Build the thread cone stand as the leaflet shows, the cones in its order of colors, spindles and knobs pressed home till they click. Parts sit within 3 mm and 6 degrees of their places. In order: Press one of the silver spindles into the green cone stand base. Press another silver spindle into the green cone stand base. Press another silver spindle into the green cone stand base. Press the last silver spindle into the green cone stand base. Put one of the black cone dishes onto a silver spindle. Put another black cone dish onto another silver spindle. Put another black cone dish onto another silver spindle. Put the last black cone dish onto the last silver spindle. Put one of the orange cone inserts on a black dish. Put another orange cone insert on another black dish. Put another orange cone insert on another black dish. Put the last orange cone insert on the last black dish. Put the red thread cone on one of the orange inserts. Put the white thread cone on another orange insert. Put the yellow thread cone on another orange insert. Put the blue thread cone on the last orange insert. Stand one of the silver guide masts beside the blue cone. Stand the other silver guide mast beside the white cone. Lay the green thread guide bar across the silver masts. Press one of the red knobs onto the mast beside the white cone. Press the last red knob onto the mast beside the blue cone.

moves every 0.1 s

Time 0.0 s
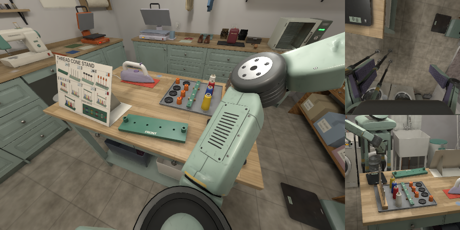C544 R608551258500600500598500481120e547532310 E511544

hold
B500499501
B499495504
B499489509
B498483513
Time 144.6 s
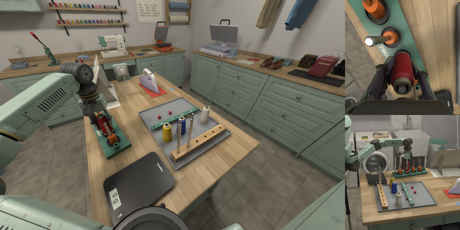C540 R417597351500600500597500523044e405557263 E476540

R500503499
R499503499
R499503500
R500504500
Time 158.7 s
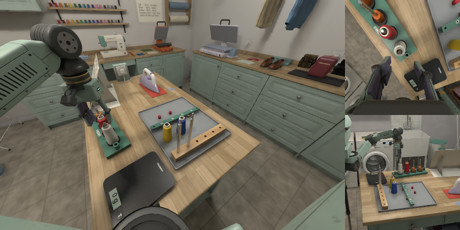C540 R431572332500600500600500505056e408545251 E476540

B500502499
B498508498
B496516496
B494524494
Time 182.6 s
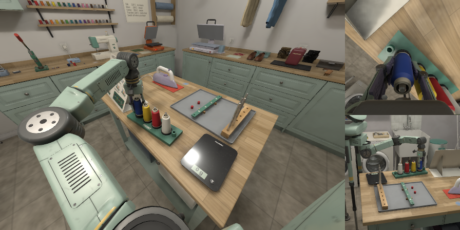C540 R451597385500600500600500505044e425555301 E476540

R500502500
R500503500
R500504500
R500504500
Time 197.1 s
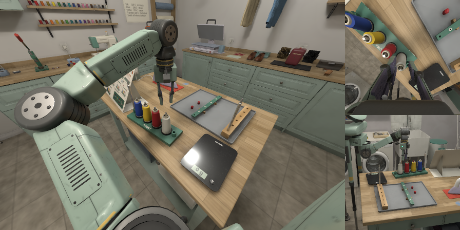C540 R496570361500600500600500508031e434541303 E476540

R567503481500512500500
R567503481500513500500
R565503481500513499500
R566503481499513499500
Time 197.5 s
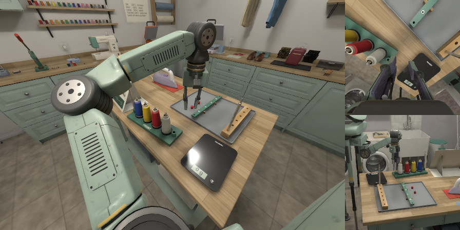C540 R519571354499600500600501493031e447538312 E476540

R566503481500512499500
R567504481500512499500
R565503481500512499500
R561503482500512499500
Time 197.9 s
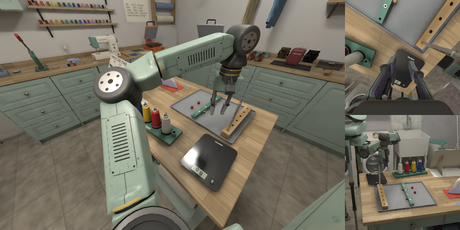C540 R550573345499600500596501473031e467537321 E476540

R551502485500510499500e541496509
R538502489500507499500
R521501495
hold
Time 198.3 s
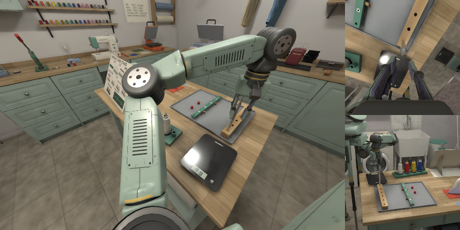C540 R566574340500600500593500463031e480536323 E476540

hold
R499499500500501500500
hold
R500500500500500500500
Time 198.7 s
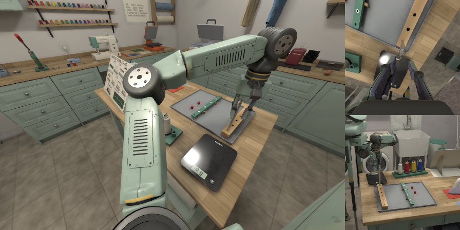C540 R566574340500600500593500462031e481536323 E476540

R501501502
R504507511
R508512521
R509515525
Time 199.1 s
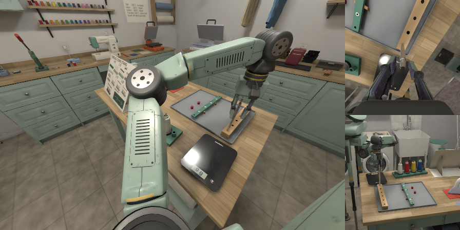C540 R567575343500600500593500463031e483538325 E476540

R508514522
R505508513
hold
hold
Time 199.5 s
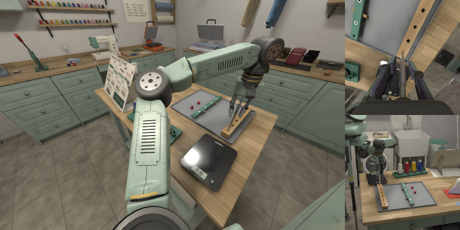C540 R570580350500600499593500463031e486541326 E476540

R500500500
R500501500500500500470
hold
R500500500
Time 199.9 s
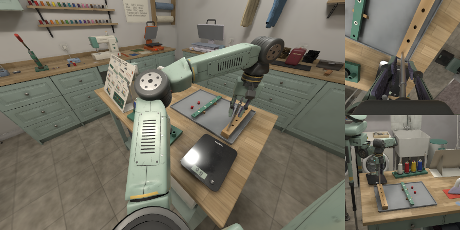C540 R570580350500600500593500463025e486541326 E476540

hold
hold
hold
hold
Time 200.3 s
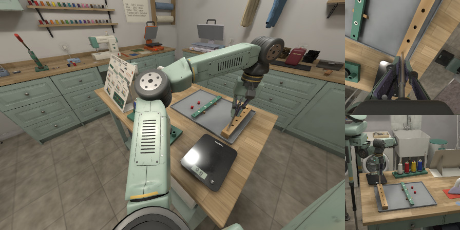C540 R570580350500600500593500463010e486541326 E476540

hold
hold
hold
R500485500
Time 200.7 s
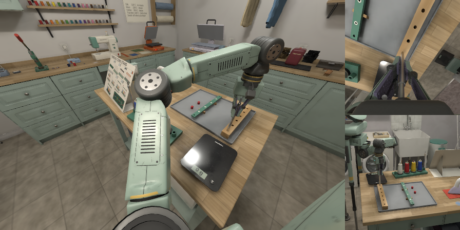C540 R570580350500600500593500463009e486541326 E476540

R499468500
R496452499
R488449498
R472459497501501500500
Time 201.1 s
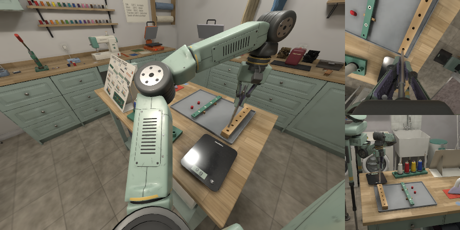C540 R569566350500600499593500463009e488534323 E476540

R457475497500502500500
R444491496500502500500
R439502496499502500500e444503488
R436507495499502501500
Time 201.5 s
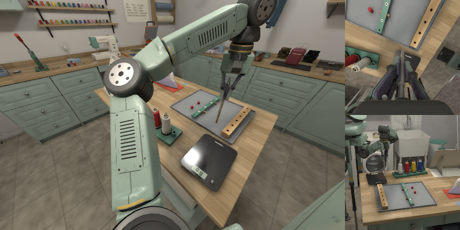C540 R547557348501600501592499460009e469532318 E476540

R436508495499503501500
R435508495
R436508495499502501500
R437509495499502501500
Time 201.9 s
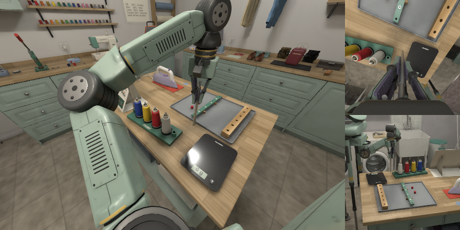C540 R521560346500600501590500457009e447537311 E476540

R442512495499502501500
R456516496499502501500e466516481
R472518497e476508482
R487513499e487502488
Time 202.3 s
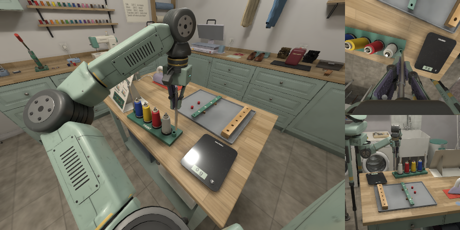C540 R503565345500600500589500455009e432544303 E476540

R495505500500500500500
R500500500
hold
hold
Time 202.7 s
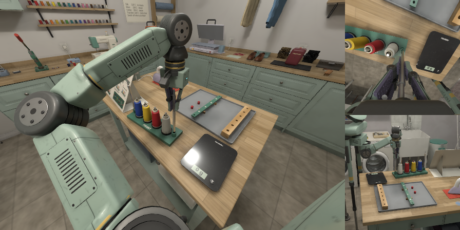C540 R501567345500600500589500455009e431544302 E476540

R500502501
R500505501
R500507500
R500507500
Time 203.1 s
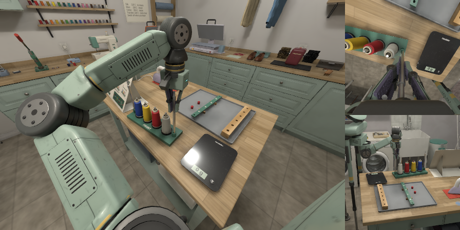C540 R501569345500600500589500455009e430545302 E476540

R500506500
R500505500
R500503500
hold
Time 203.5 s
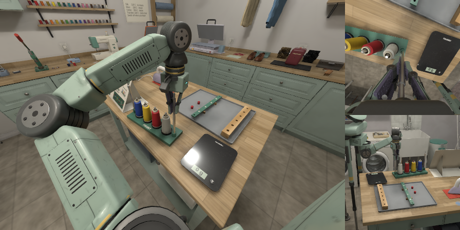C540 R501571345500600500589500455009e430546302 E476540

hold
R500511500
R500522500
R500524500e494507497
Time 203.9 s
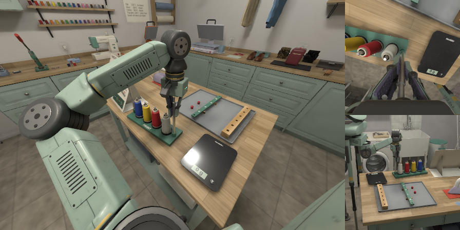C540 R501577345500600500589500455009e429548303 E476540

R500516500e496499495
R500507499e498497496
hold
hold
hold
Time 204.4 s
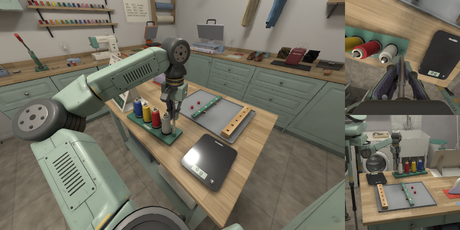C540 R501580345500600500589500455009e428548301 E476540

R500501500500500500521
hold
hold
hold
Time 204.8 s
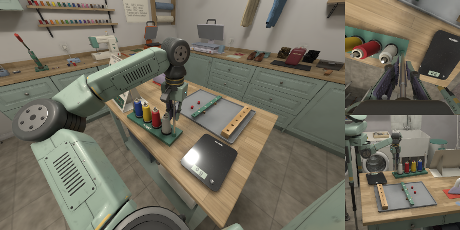C540 R501580345500600500589500455020e428548301 E476540

hold
hold
hold
hold
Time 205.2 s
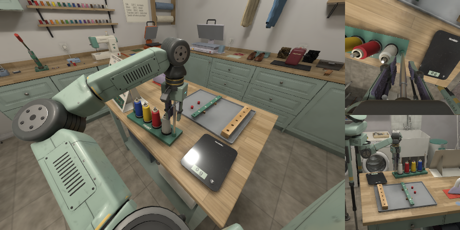C540 R501580345500600500589500455030e428548301 E476540

hold
hold
R494492488
R489484474
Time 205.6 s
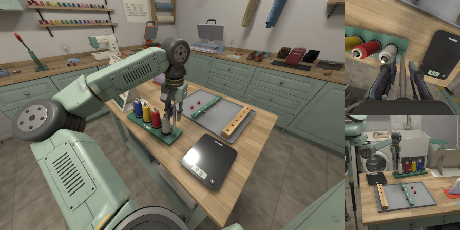C540 R500579343500600500589500455030e427548300 E476540

R489481462
R495485459
R506494464
R514501471
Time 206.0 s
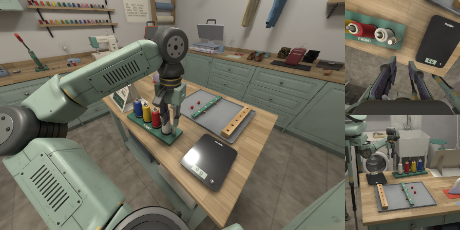C540 R498573328500600501589500455030e422545292 E476540

R511503483e502494498
R505501493
hold
hold
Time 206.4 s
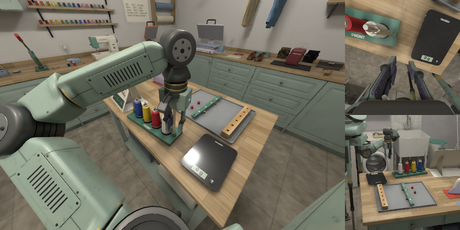C540 R501574324500600500589500455030e422544292 E476540

hold
B497495500
B493487500
B488478501
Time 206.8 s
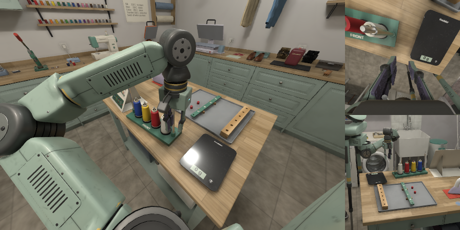C540 R501574324500600500589500455030e423544292 E476540

B484470501
B481465501
B479462501
B479462501
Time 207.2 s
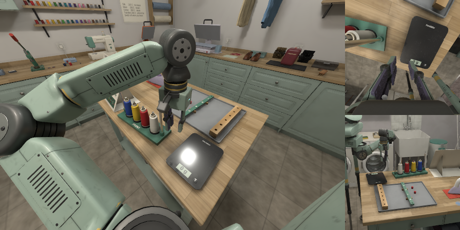C540 R501574324500600500589500455030e422544292 E476540

B481465501
B484470501
B488477501
B493487501
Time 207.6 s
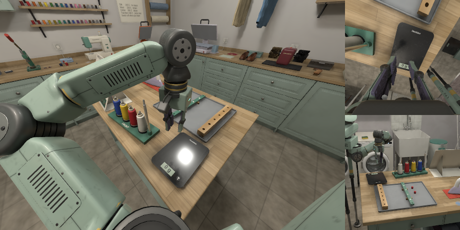C540 R501574324500600500589500455030e422544292 E476540

B497494500
B498494500
B495487500
B491477501
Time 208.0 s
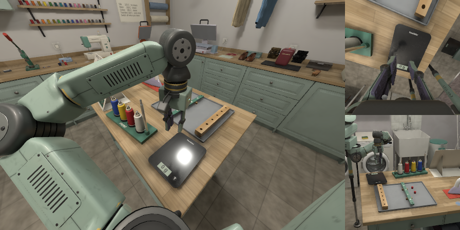C540 R501574324500600500589500455030e423544292 E476540

B488469501
B487464501
B486461501
B486461501
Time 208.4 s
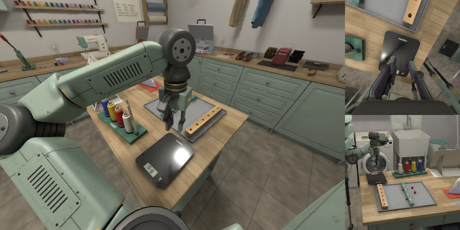C540 R501574324500600500589500455030e422544292 E476540

B486463501
B488469501
B491476501
B494484500
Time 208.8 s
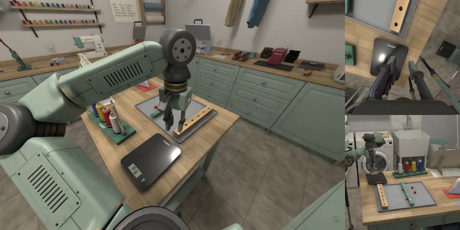C540 R501574324500600500589500455030e422544292 E476540

B497492500
hold
hold
hold
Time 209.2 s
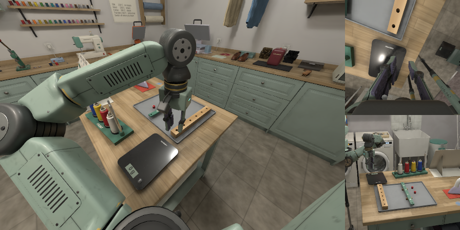C540 R501574324500600500589500455030e423544292 E476540

hold
R499503515500486500514
R498507530500472500500
R497510541500463500500
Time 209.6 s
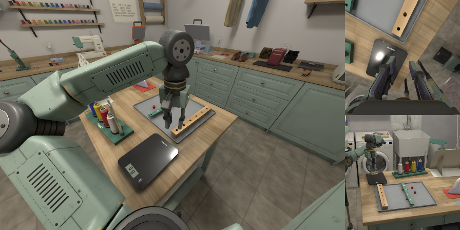C540 R501575330500600500596500472036e424542292 E476540

R497512544500460500500
R496512545501459500500e511496512
R496513545501459500500e511502516
R497513546501458500500e513501517
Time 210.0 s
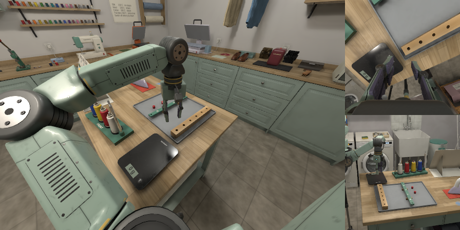C540 R499580348500600499596500529044e428540296 E476540

R497513544501459500500e513507520
R497513544501459500500e514509521
R497514545501458500500e516505520
R497514546501458501500
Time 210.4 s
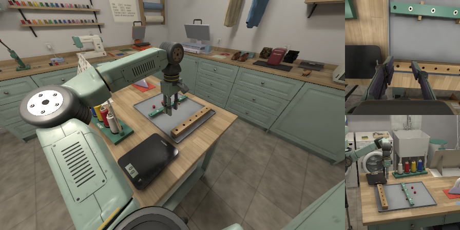C540 R498585366500600499563501578044e435542305 E476540

R497513544501459501500
R496514545501458500500
R497514546501458500500
R497515545501459500500
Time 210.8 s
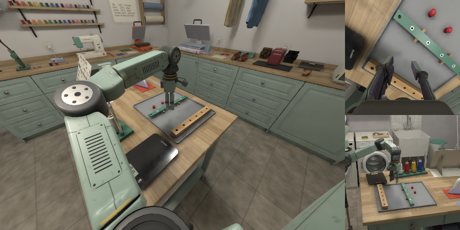C540 R497591384500600499509501600044e444543313 E476540

R497516545501459501500
R497517545501459501500
R498518544502459500500
R498520538502465500500
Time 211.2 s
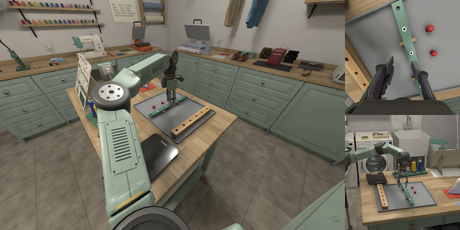C540 R496598403500600499453501588044e457548322 E476540

R498520529501473501500
R499513517501484501500
hold
hold
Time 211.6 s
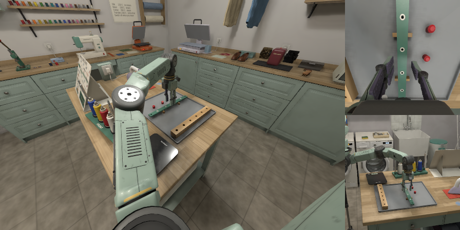C540 R495603411500600500432500573044e464552327 E476540

hold
R501510500
R500519499
R500523499
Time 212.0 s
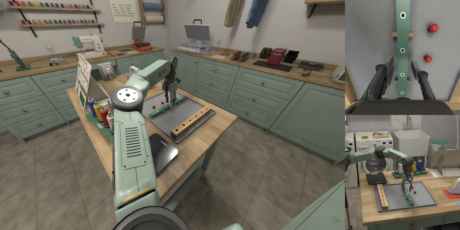C540 R496606411500600500432500573044e462554327 E476540

R500518499
R500511500
hold
hold
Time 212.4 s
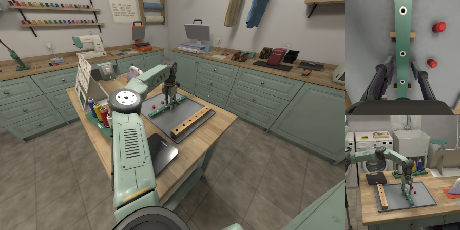C540 R495612410500600500432500573044e461556327 E476540

hold
R500500500500500500460
R500500500500500500460
R500500500500500500460
R500500500500500500462
